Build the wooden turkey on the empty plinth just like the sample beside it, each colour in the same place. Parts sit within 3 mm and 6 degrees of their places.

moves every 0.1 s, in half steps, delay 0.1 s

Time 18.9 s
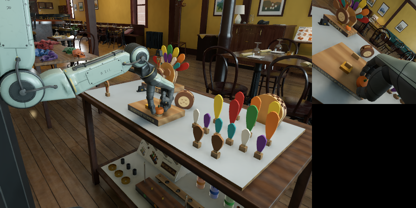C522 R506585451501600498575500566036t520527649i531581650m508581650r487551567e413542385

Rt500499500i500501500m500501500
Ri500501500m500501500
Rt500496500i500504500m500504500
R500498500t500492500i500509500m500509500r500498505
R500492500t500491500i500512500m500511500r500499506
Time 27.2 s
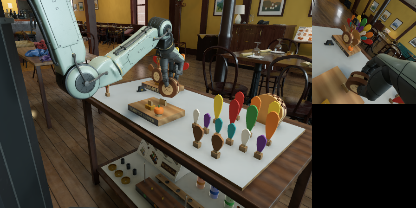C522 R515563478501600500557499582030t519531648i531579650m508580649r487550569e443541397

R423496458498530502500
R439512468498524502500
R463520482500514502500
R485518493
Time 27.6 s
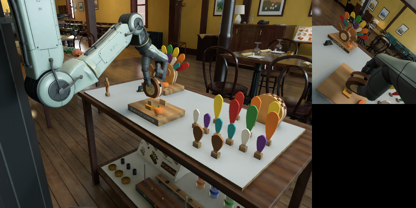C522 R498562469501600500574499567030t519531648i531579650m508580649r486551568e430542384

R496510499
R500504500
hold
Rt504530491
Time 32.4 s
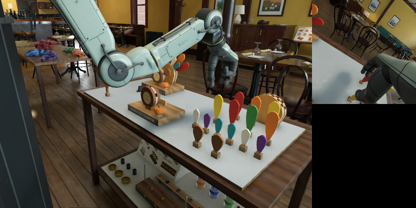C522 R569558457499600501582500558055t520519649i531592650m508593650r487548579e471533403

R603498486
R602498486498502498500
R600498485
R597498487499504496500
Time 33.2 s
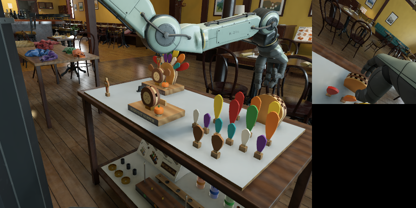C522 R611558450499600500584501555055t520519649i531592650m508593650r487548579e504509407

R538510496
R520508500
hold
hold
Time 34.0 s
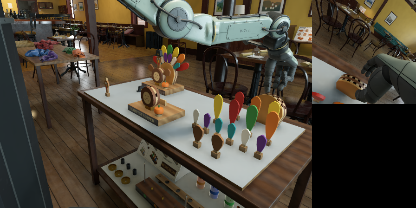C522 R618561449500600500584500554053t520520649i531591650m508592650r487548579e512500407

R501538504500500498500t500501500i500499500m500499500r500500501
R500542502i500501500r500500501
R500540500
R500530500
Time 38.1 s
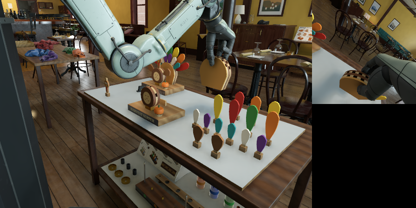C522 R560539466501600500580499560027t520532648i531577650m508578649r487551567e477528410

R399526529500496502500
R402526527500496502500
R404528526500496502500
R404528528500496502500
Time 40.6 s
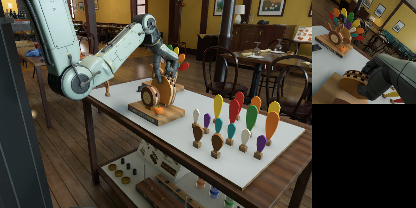C522 R511562481500600502578499563027t520532648i531577650m508578650r487551567e441541397

R500508500
R500508500t505530490i497482494
R500508500
R500508500
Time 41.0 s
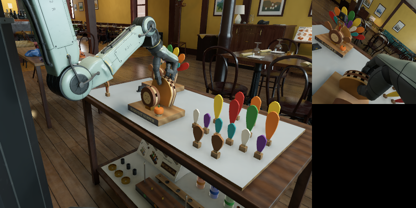C522 R511564481500600502578499563027t520532648i531577650m508578650r487551567e440541397

R500508500
R500506500
hold
hold
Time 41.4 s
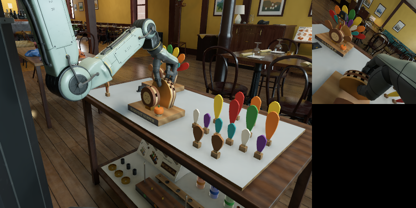C522 R511566481500600502577499563027t520532648i530577650m508577649r487551567e440541396

Rt502517496i499490497m500493498
Rt500502500i500499500m500499500
Rt500499500i500501500m500501500
hold
Rt500500499i500501500m500501500
Rm500501500
Rt500496500i500504500m500505500
R500498500t500493500i500509500m500508500r500498505
R500490500t500491501i500511500m500510500r500499506
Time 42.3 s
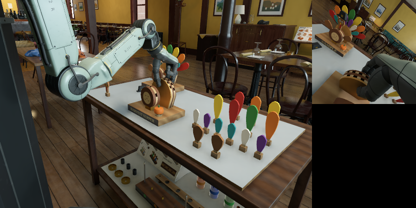C522 R511566481500600502578499563036t520527648i530581650m509582650r487551567e440541396

R500480498t500495500r500499506
R501462496r500499507
R502450490r500499506
R511452470t500501500r500499504
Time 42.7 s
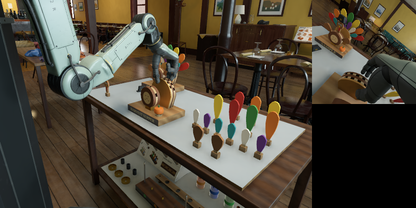C522 R511559480500600502578499563051t520521648i531591650m509591650r487549576e441541397

R520464447
R527486424r500500501
R532506411498498502500r500500501
R533520405
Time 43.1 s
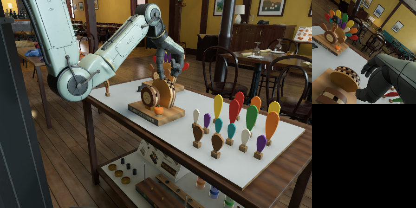C522 R516554467500600502577499563050t520522649i531591650m509591650r487549579e441541395

R533526407
R533530407
R533530407
R533530405498498498500
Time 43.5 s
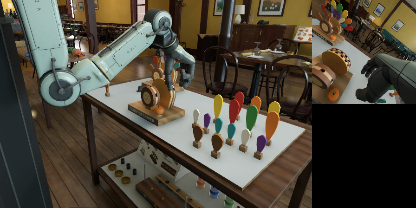C522 R524560445499600502577500564050t520522649i531591650m509591650r487549580e436542389

R534530403
R534530403498500500500
R535530405
R534530409
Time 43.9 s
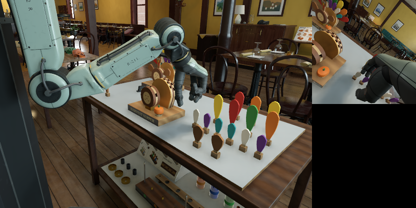C522 R531566424500600502576499565050t520522649i531591650m509591650r487549580e433542387

R531530415498500500500
R523536431
R517544452
R508550475
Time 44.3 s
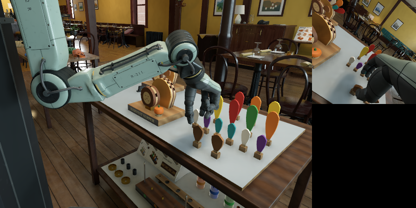C522 R537574407500600502576499565050t520522649i531591650m509591650r487549580e435542386

R501548494
R500538502
R500524500498498500500
R500510500
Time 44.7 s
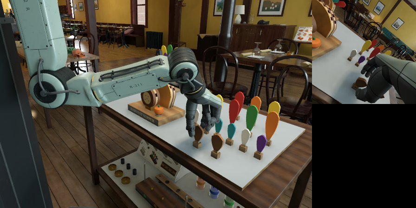C522 R538584405500600501576500565050t520522649i531591650m509591650r487549580e434542386

hold
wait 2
R500500500t500503500i500495500m500496500
Rt500505500i500493500m500495500
Ri500493500m500495500
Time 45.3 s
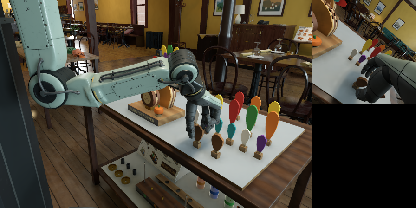C522 R538584405500600500575500566049t520522649i531590650m509590650r487549580e434542386

Rt500504500i500493500m500495500
Rt500504500i500493500m500495500
Ri500493499m500495500
Rt499504500i500493499m500495500
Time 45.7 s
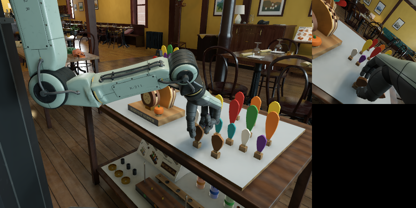C522 R538584405500600500575500566035t520528649i531580651m509583650r487549580e434542386

Rt499504500i500494500m500495500
Rt500504500m500495500
Rt500505500i500495500m500495500
Rt500505500i500494500m500495500
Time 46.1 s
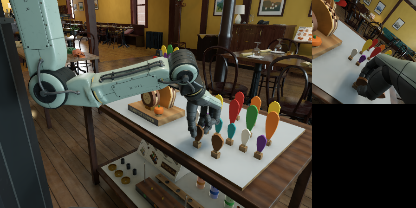C522 R538584405500600500575500566023t519532649i531573650m509576650r487549580e434542386

Rt500505500i500494500m500494500
Rt500505500i500494500m500494500
Rt500505500i500494500m500494500
Rt500505500m500494500
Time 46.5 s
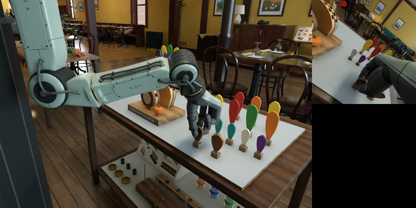C522 R538584405500600500575500566010t520538649i531566650m509569650r487549580e434542386

Rt500501500i500499499m500494500
Rt500507498i499495498m499498498r500500499
Rt501515495i498492496m499496496r500500496
Rt502521493i497489496m499494496
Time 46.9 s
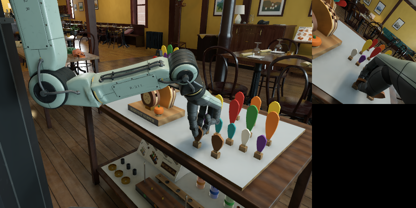C522 R538584405500600500575500566005t519540649i531563650m509564650r487549580e434542386

Rt502519493m499493496r500500496
Ri497489496m499492497r500500497
Rt502518494m499492496r500500497
R500494500r500500497
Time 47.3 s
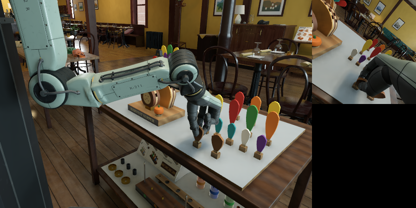C522 R538584405500600501575500566003t519542648i531563650m508565649r487549574e434542386

R500486500r500501497
R499472506498500500500
R496460518497500497500i498489496r500501497
R492456537492500492500
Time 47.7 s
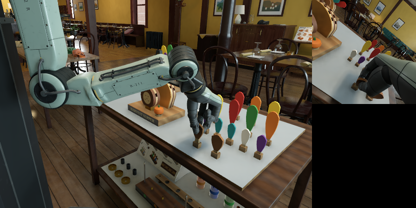C522 R538581405500600500576500566003t519542648i530563650m507565649r487549571e434542386

R487460561486502489500
R484466574485502486500m500493497r500502498
R481472576485500486500
R479476575485500486500
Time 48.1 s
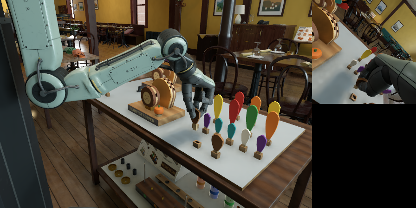C522 R536572417508599490576500565003t519542648i531562650m508565649r487551568e431542386

R478476571485500486500
R473476568485498486500
R469476565487498487500
R466476562487500487500
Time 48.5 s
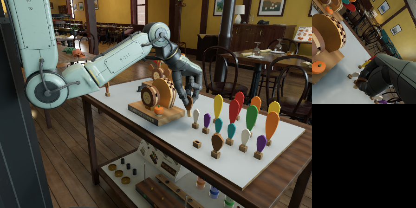C522 R531566432519596478576500565003t519542648i531562650m508565650r487552567e429542385

R462476561485500486500
R460476559485500486500
R460476561485500486500
R458476562482500488500
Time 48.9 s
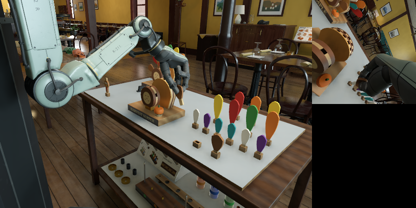C522 R523561446529590467576499565003t519542648i531562650m508565650r487552567e431542386

R456476562482500488500
R455476566483500486500
R452476569481500484500t504519494i497489495
R447480574479500483500
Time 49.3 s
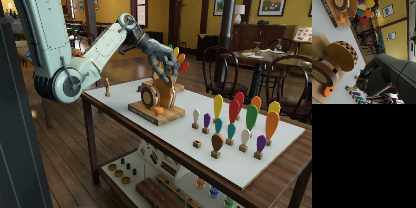C522 R514555459539580455576499565003t519542648i531562650m508565650r487552567e435542393

R442484577477500483500
R436496576477502483500
R429508572477502483500
R422520565477500483500
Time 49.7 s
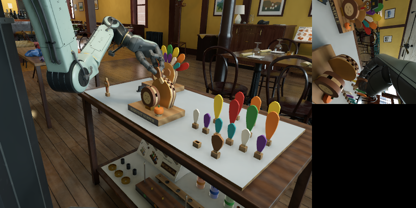C522 R501551476549565442577499564003t519542648i532562650m508565650r487552567e436540408

R418532556479500483500
R424544547481500484500
R436554537485500486500
R463552518489500493500
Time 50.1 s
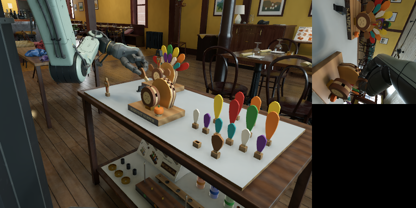C522 R483557488557546432577499564003t519542648i532562650m508565650r487552567e431536421

R487546501494500499500
R502530492
R507514489
R506506493
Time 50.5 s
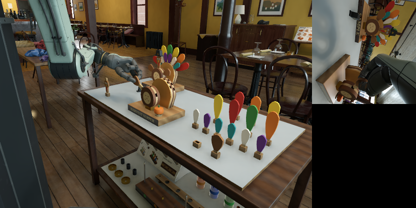C522 R479566490559540430577499564003t519542648i532562650m508565650r487552567e429535424

hold
hold
R500498500500500498500
R503498497506502493500
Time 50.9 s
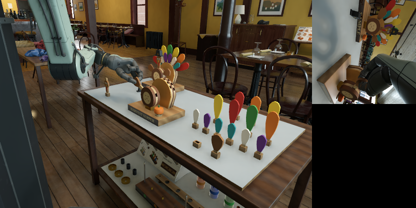C522 R479567489559540430577499564003t519542648i532562650m508565650r487552567e429535423

R505500495510502490500
R508502493508502493500
R508504493
R506504493
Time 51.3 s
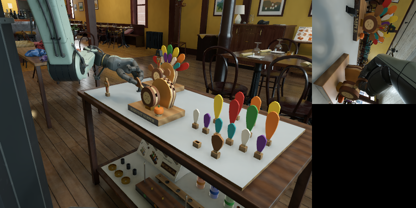C522 R481567488560541431578492563003t519542648i532562650m508565650r487552567e429536422

R506504493
R506504491
R506504491
R506504493
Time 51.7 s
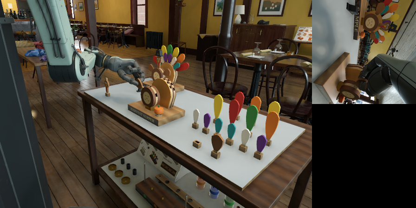C522 R482568487560541431578492563003t519542648i532562650m508565650r487552567e430536420

R506504493500500498500
R506504493t505519494i496488495
R506504493
R506504493
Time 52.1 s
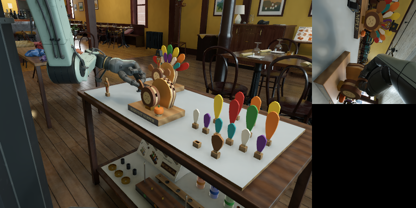C522 R483569485560541431578492563003t519542648i531562650m508565650r487552567e430537419

R506504493
hold
hold
hold
Rt502510497i498494498m500496498
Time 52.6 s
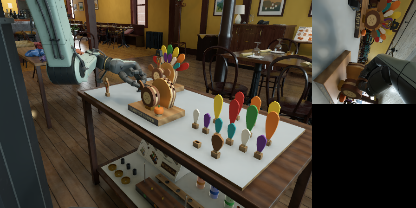C522 R484569484560541431578492563003t519542648i531562650m508565650r487552567e430537418

Rt501500500i500499500m500499500
Rt500499500i500501500m500501500
R500500500
Rt500500499i500501500m500501500
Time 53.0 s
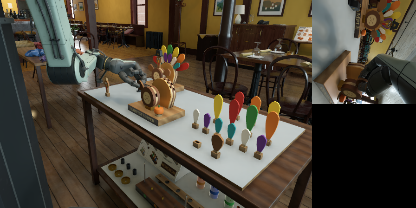C522 R484569484560541431578492563006t519540649i531564651m508566650r487552567e430537418

Rt500499500i500501500m500502500
Rt500495500i500506500m500506500r500500501
R500498502t500492500i500514500m500509500r500498505
R494494507t500492500i500514500m500510500r500499506
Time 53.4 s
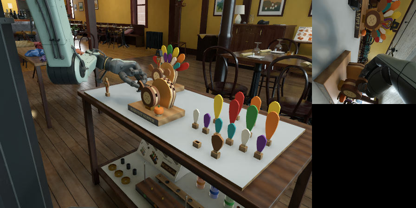C522 R484569484560541431578492563013t519537649i531568650m508570650r487552568e430537418

R486490515t500496500i500508499r500499506
R475482529t501500500r500499506
R467472540500500502500t500502500r500499505
R475460527503500505500r500499504
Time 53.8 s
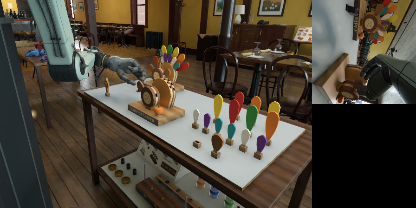C522 R480566489560541431577492563028t519532648i531579650m508579650r487550576e429536421

R493452505507500506500
R516456473510500508500r500499502
R536466447513498513500
R550476431515498514500
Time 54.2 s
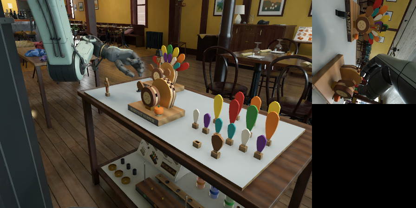C522 R480557488558549434578493563027t519533648i531579650m508579650r487548580e429536421

R557490420517500516500
R560500415517500516500
R562502413517498516500
R562504415519498516500
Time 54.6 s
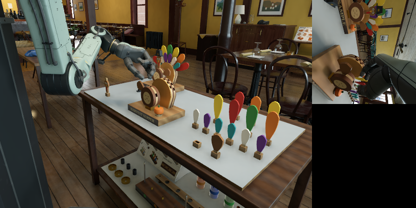C522 R493556470551564443578494563027t519533648i531579650m508579650r487548580e433541402

R559506417519500516500
R554508422517500514500
R549510429515498514500
R545512436514498511500
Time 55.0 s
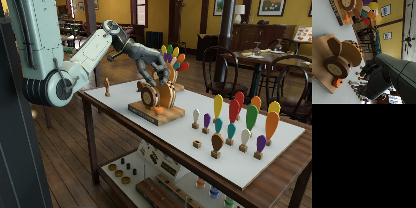C522 R505558453542578453578496563027t519533648i531579650m508579650r487548580e431542384

R544512440512500511500
R541512444512500511500
R539510445512498509500
R538510447510498508500
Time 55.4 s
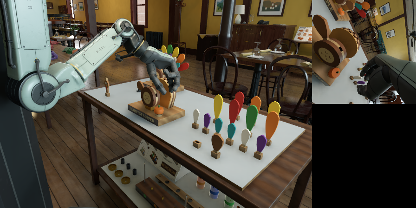C522 R514561440534586462578497563027t519533648i531579650m508579650r487548580e425542377

R536510447510500510500
R536508449512500511500
R538508449512500509500
R538510449510500508500
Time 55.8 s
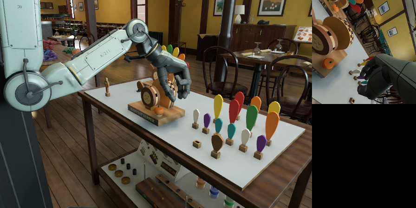C522 R522563428527592471577498563027t519533648i531579650m508579650r487548580e420541378

R538510447510498508500
R539510445512498511500
R539512443512500511500
R544512442512500513500
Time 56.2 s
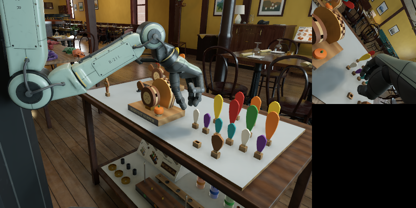C522 R531566417519596480577498564027t519533648i531579650m508579650r487548580e422542383

R546512439512500513500
R550514433513500513500
R554518424517500516500
R554520422517500516500
